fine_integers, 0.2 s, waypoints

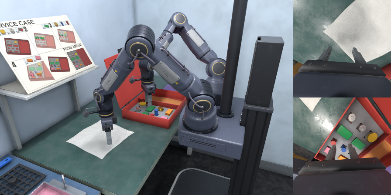R 385 21 116, 1 -5 -100, 68 -73 4, 40. L 441 337 63, -1 0 -100, 61 -79 0, 68. Base. Camera -101 1014 657, 41 -81 -42, -90 -44 -3
38526,2066,11573,28757,11393,-100,3952,44107,33708,6279,29740,10116,-123,6837,0,0,0

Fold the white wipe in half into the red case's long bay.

40710,5891,11512,28028,13890,17,4252,46585,34874,6589,28846,12415,-141,6237,-3,-20,-3
